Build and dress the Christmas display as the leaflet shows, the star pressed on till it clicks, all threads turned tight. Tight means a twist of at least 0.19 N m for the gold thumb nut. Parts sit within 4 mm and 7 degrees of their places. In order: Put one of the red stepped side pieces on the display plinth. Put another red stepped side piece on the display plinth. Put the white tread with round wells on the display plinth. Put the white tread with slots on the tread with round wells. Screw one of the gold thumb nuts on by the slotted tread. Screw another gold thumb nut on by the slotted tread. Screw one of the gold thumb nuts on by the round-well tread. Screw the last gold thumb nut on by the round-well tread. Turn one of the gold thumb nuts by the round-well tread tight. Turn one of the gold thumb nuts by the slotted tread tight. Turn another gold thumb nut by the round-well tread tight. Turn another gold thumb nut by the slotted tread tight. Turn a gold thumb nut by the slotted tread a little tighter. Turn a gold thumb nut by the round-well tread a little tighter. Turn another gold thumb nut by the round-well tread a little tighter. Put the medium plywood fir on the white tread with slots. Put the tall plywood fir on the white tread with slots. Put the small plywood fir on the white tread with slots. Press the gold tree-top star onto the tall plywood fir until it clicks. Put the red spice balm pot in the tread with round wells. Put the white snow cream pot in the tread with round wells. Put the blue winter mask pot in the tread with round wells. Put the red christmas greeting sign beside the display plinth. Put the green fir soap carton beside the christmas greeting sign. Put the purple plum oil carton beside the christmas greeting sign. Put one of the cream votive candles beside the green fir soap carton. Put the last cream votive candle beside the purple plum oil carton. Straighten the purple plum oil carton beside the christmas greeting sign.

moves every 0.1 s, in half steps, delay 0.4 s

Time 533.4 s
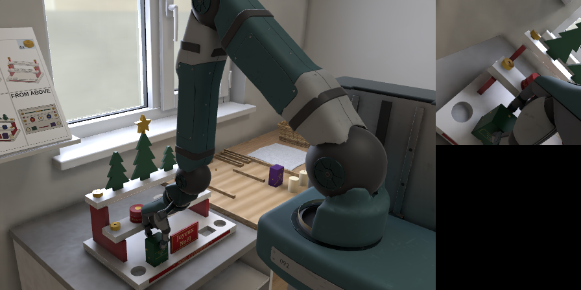C521 R465637454501600500426501567018t515523624i515568626m507545562e499498428

R500512500
R501512501
hold
R500502500
hold
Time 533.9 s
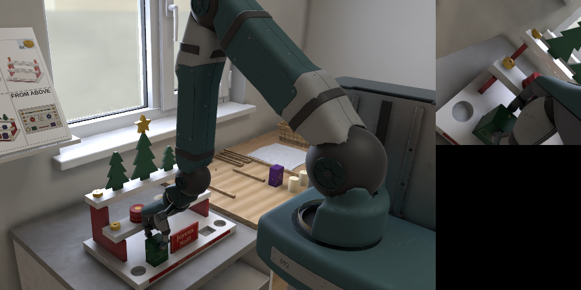C521 R465639454501600500426501567018t515523624i515568626m507545562e499499428

hold
Rt501510498i502489497
Rt500503499i500496499
Rt500499500i500501500
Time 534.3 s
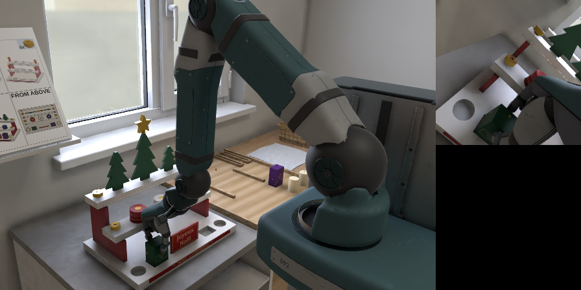C521 R465640454501600500426501567019t515523624i515568626m507545562e498500429

Rt500497500i500503500
Rt500495500i500505500
Rt500493500i500509500m500499505
Rt500497500i500506500m500498507
Rm499498508
R500496500i501500500m499500506
R500478500m500501505
